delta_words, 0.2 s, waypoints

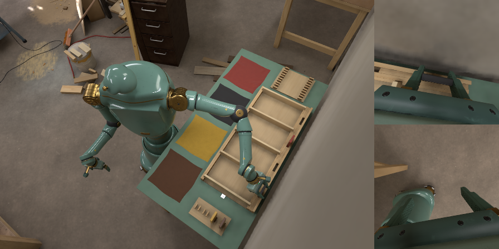R -748 1675 547, 0 100 0, -99 0 12, 110. L 283 1495 331, 51 78 -36, -57 0 -82, 55. Base. Camera 2396, -8 89 45, 100 9 0

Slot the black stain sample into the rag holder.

L down 5 near 1 close 10 B500500500
